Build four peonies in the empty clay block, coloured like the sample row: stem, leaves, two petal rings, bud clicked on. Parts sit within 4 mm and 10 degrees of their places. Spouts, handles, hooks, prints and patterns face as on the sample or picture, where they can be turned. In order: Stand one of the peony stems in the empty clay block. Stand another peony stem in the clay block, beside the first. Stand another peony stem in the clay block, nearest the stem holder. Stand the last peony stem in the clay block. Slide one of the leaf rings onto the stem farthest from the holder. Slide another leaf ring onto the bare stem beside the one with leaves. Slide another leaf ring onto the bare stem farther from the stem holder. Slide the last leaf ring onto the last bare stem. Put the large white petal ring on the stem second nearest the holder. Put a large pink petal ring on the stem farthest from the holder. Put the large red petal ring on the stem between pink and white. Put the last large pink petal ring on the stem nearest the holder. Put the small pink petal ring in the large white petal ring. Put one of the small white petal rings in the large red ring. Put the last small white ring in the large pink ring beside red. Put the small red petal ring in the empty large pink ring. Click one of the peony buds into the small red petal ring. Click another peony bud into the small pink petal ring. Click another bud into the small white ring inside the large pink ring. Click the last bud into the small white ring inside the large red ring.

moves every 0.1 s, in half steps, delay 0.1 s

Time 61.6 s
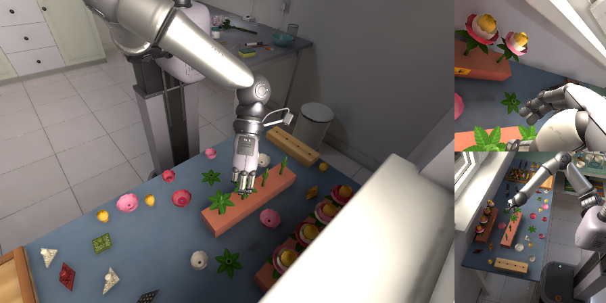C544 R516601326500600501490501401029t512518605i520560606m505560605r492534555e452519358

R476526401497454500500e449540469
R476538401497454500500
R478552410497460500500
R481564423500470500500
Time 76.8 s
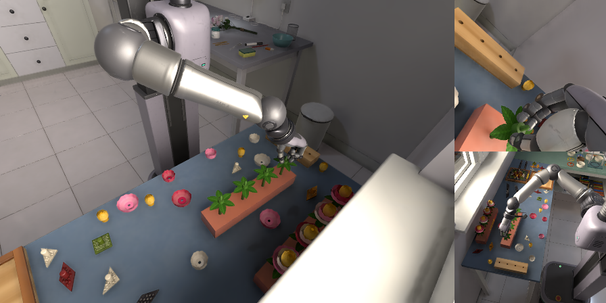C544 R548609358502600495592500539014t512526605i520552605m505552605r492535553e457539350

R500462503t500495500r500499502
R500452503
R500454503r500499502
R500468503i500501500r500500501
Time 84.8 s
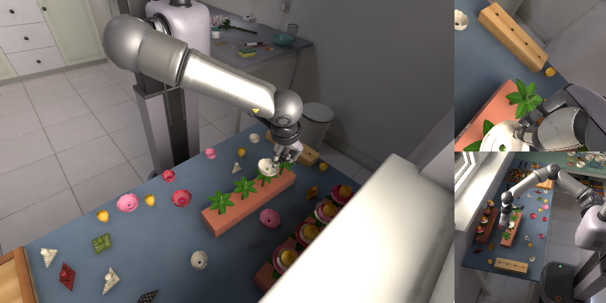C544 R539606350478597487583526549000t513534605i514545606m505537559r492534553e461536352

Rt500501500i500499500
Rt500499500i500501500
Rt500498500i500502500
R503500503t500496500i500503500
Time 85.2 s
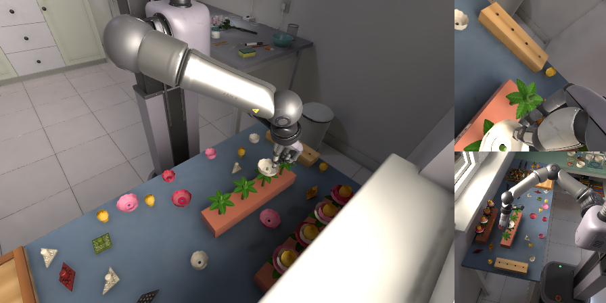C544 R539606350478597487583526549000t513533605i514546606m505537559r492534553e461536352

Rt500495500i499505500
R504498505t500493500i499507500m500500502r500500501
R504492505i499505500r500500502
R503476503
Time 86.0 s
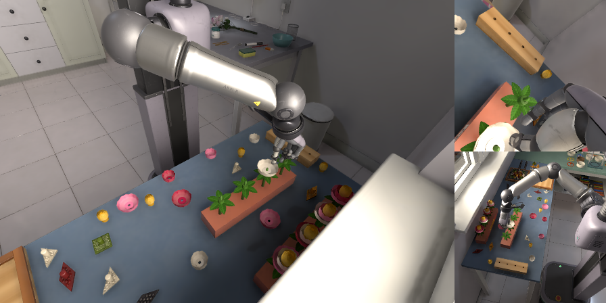C544 R538600350478597487583526549007t513526605i513554606m505537562r492534555e457533352

R426482485499518496500
R425498484499528493500
R422506484501536492500
R410514481501540489500
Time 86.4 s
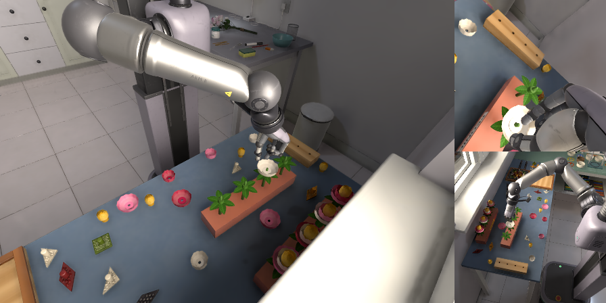C544 R525597347480597489589523539007t513525605i513554606m505537562r492534555e441531351

R394520478501542489500e373516508
R382526475501542489500e361532516
R376528475500542490500e358550525
R374528476501540492500
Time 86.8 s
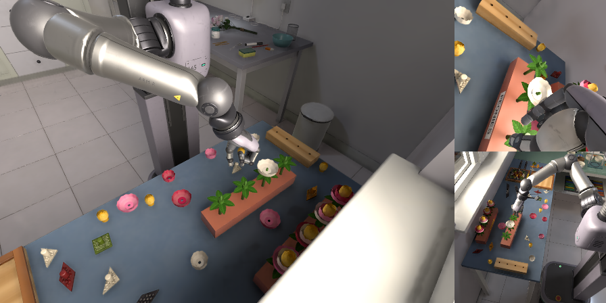C544 R509601343484598494597517518007t513525605i513554606m505537562r492534555e424533352

R374528476501540492500
R374528476500540490500
R376530475500540490500
R379530475500540490500e405694606
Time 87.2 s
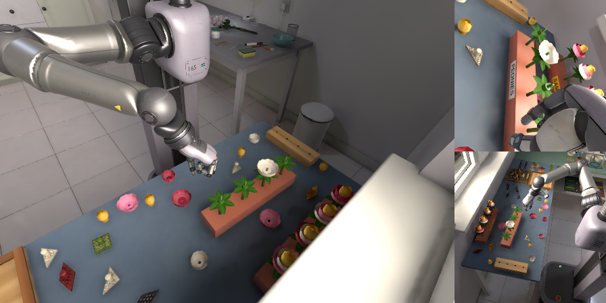C544 R487605338489599497599511494007t513525605i513554606m505537562r492534555e399549360

R382530475501542492500e437668613
R390528476501544492500e459628611
R401528480501544492500
R412528481499538493500
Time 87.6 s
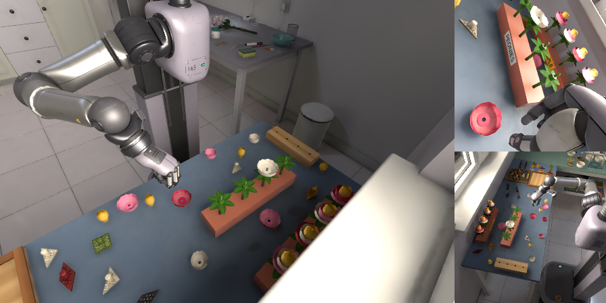C544 R466611334497600500594503467007t513525605i513554606m505537562r492534555e385583383

R421534482501532494500
R424548482500520497500
R429564483500510500500e494530556
R449566488e500524541
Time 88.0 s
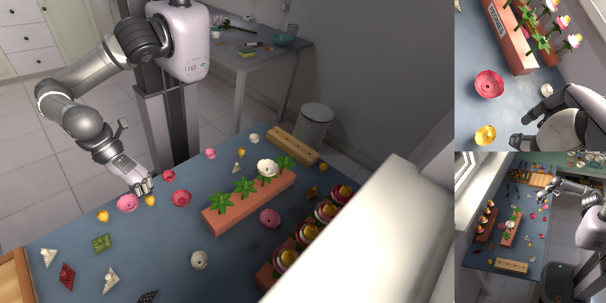C544 R452618331501600500587499451007t513525605i513554606m505537562r492534555e382590396

R472558494
R492536499
R498518501
hold
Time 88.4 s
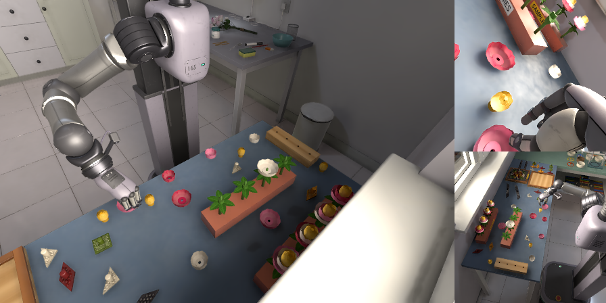C544 R446627330500600500587500451007t513525605i513554606m505537562r492534555e383592399

hold
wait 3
R504498499
hold
hold
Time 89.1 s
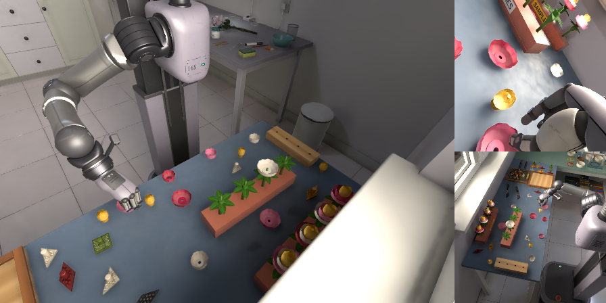C544 R446627330500600500587500451007t513525605i513554606m505537562r492534555e382592399

hold
hold
R503520500t500506500i501493500
R503538500
R501536502t500506500i501492500
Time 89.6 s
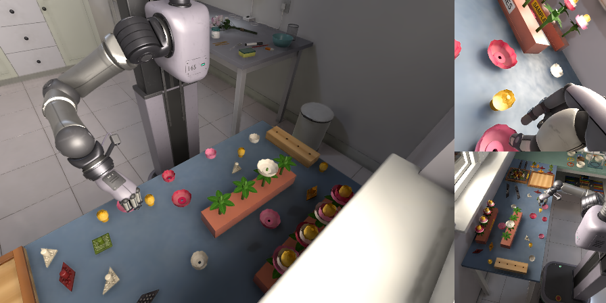C544 R447628329500600500587500451006t513526605i513553606m505537562r492534555e383592399

R501520502t500506500i501493499
Rt500506500
Rt500502499i501495499
Rt501503498i501495498m500500499r500500499
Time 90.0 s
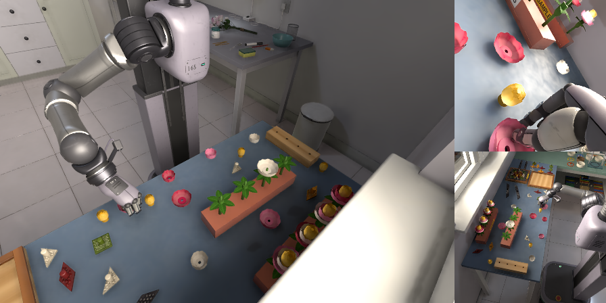C544 R447632330500600500587500451000t512532606i514546606m505537562r492534555e383592399

R503500500m500500498r500500498
R503486500e502504499
R503466500m500500498e501500494
R514440499e500492484
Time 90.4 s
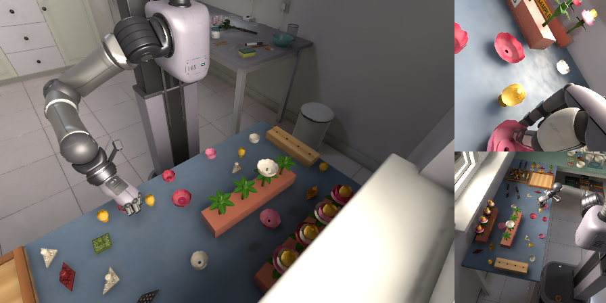C544 R447631329500600500587500451000t513532604i514543605m505537560r492534554e383593399

R527420498e502480465
R553412495501498502500e505468439
R576412492502494506500e513454412
R599422489504488512500
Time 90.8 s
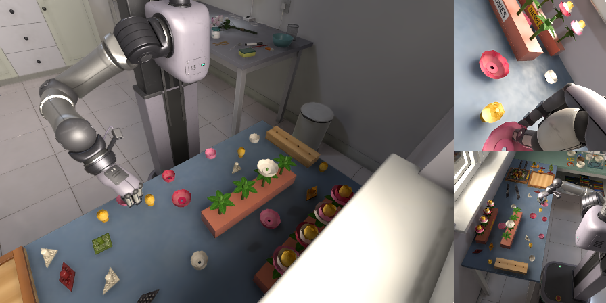C544 R451620329500600500587500451000t513532604i514543605m505537559r492534553e383590394

R614432487505484516500
R621444487507482518500
R619452485507484515500
R619456485506486513500e600294401
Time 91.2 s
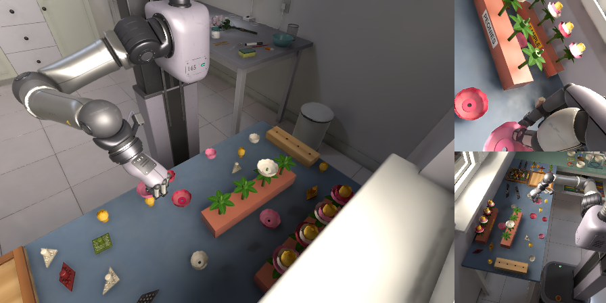C544 R471607327490599503591510460000t513532604i514543605m505537559r492534553e391563367

R621458484506486513500e626316423
R626460487505482516500
R629466487507480518500
R623474490506482513500
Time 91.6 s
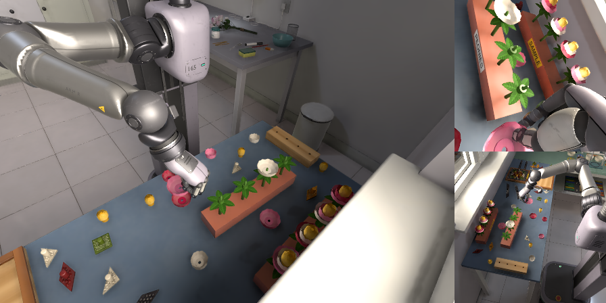C544 R488601324482598506593519467000t513532604i514543605m505537559r492534553e408539357

R610486493
R580504497
R546518499
R518518500
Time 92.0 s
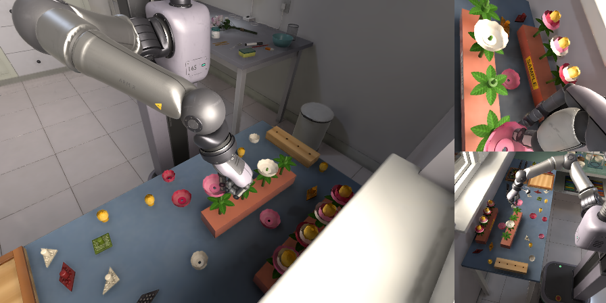C544 R507598322475597507593526475000t513532604i514543605m505537559r492534553e430530352

hold
R501502502
hold
hold
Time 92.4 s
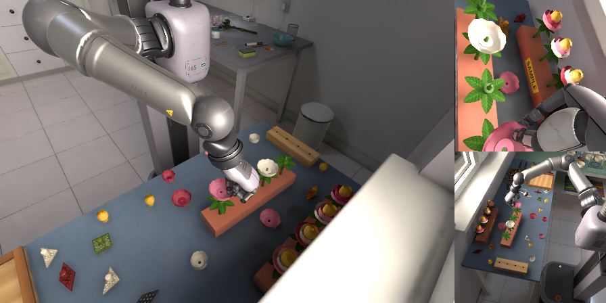C544 R510600322475597507593526475000t513532604i514543605m505537559r492534553e433531351

hold
R500498503
R498498504
hold
hold
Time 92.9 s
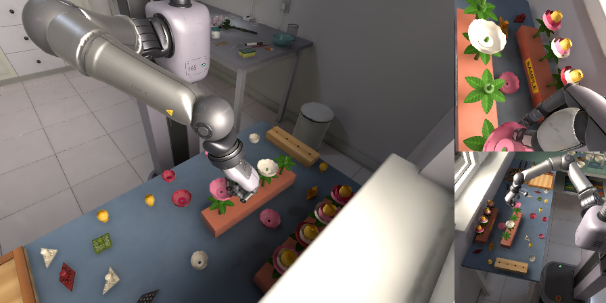C544 R510600322475597506594525475000t513532604i514543605m505537559r492534553e433531351

hold
R503510503
R503520503
R503524503
R501520502
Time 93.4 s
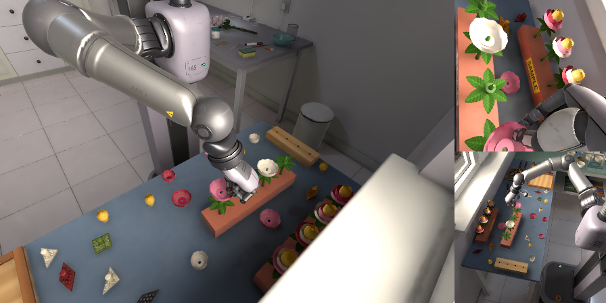C544 R510602322475597506594525475000t513532604i514543605m505537559r492534553e433531351

R501516502
R501516502
R500514500
R500510500
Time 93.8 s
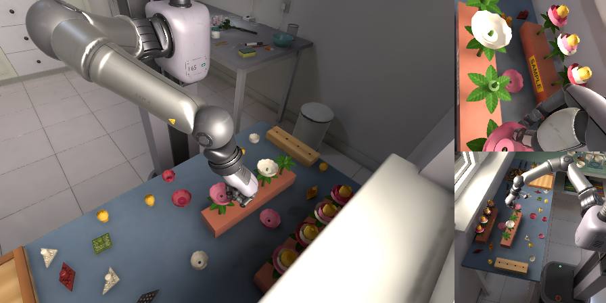C544 R510605322475597506594525475000t513532604i514543605m505537559r492534553e434532351

hold
hold
Rt499503499r500501499
hold
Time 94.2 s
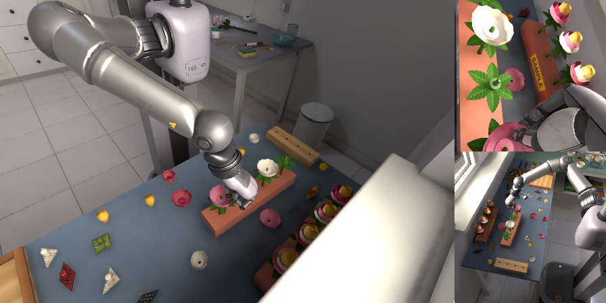C544 R510607322475597506594525475000t513532604i514543605m505537559r492534553e434533351

hold
hold
hold
R500500503t500502500i500498500
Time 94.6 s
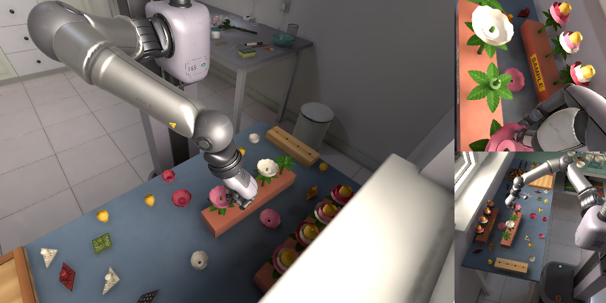C544 R510607322475597506594525475000t512532604i514543605m505537559r492535552e434533351

Rt500501500i500499500
Rt500499500i500501500
Rt500498499i500502499
R503500503t500497500i499507501
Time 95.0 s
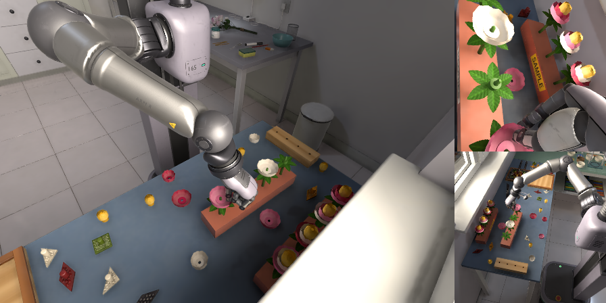C544 R510607322475597506594525475000t512530605i514542605m505537559r492535552e434533351

R504500502t500496500i499508500
R506498501t500495500i498513500m500500501r500499501
R506492501t501497500i499508499m500500502r500499502
R501478502r500499502e497500500
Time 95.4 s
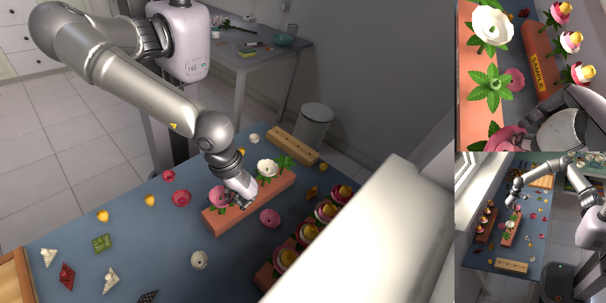C544 R510607322475597506594525475004t511527605i513549606m505537560r492535553e435533350

R498460504m500500502r500500502e487494503
R483446511
R468442521500498500500
R453458528499492493500
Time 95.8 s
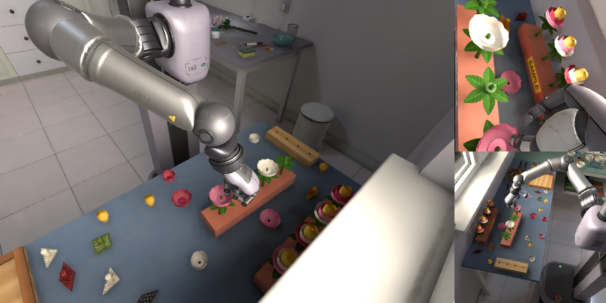C544 R510602322475597506594525475008t512525604i513554605m505537562r492534555e433532351

R443476534499484486500
R428498541497476477500
R417512550497472471500
R415530551496470470500
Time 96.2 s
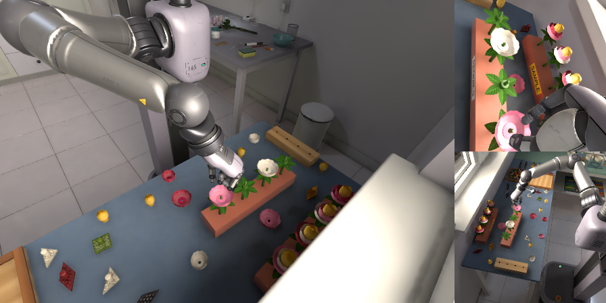C544 R499597328484599503597516485008t512525604i513554605m505537562r492534555e412537355

R424546549497470471500
R438572541498478481500
R451594532500488490500
R466608522
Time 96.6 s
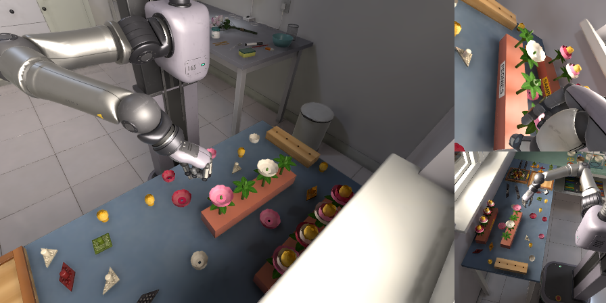C544 R486606336499600500600501500008t512525604i513554605m505537562r492534555e395556363

R479608515
R489590509
R497568505
R498538501
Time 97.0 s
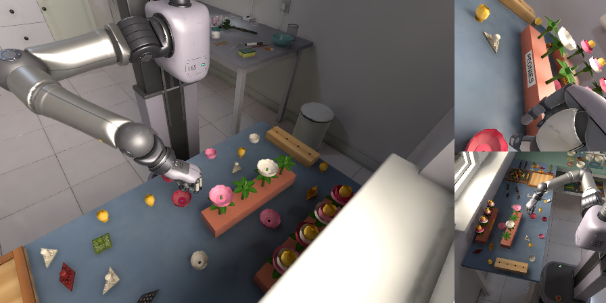C544 R482622338500600500600500501008t512525604i513554605m505537562r492534555e394558364

R501518502
hold
R501500502
hold
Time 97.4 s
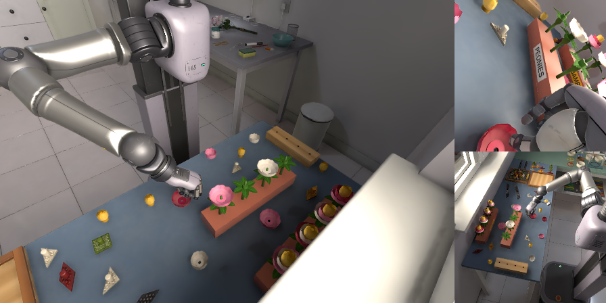C544 R482627338500600500600500501008t512525604i513554605m505537562r492534555e396557362

hold
hold
hold
R503498500
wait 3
R501520502t500504500i500496500
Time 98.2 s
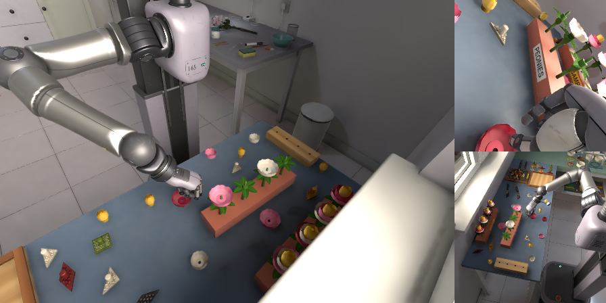C544 R483627338500600500600500501008t512525604i513554605m505537562r492534555e396556362

R503538503t500505500
R503536503t500505500i500495500
Rt500505500i501495500
Rt500505500i501495500
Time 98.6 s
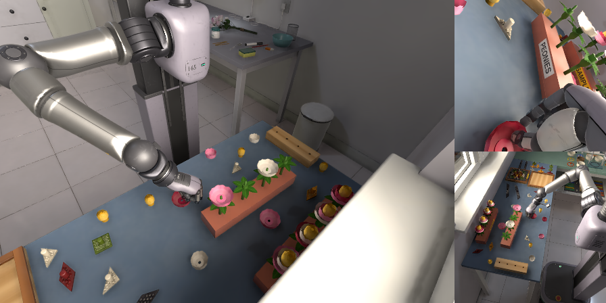C544 R483633338500600500600500501000t513530605i513549605m505537562r492534555e399554360

Rt500505500i501495500
Rt500505500i500495500
Rt500503499i500497499
Rm500500498r500500499
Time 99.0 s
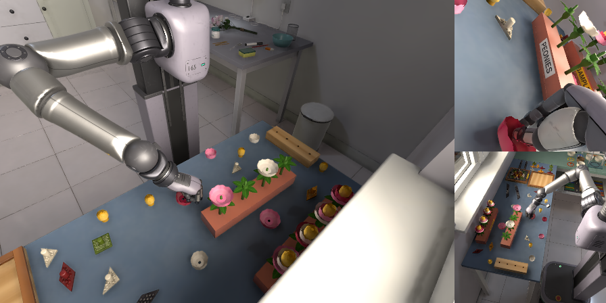C544 R483633338500600500600500501000t513533605i513546606m505537562r492534555e399554360

R500498500r500500498
R500484500m500500498
R501464502m500500498r500500498
R504434502
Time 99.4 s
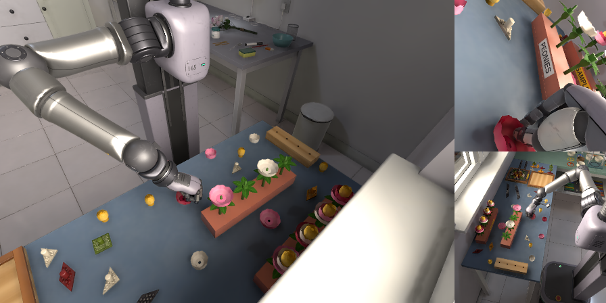C544 R483630338500600500600500501000t512533605i514546605m505537560r492534553e397555361

R508410501
R520392496
R532386495500502500500
R543398493503510503500
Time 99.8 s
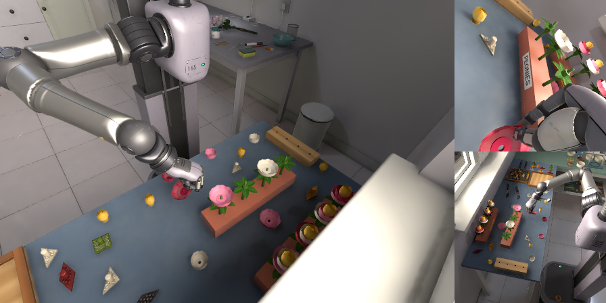C544 R484616338500600500600500501000t512533605i514546605m505537559r492534553e395557363

R546418493502520506500e534448478
R545440492505532509500
R543456493505538509500
R546464490506542511500
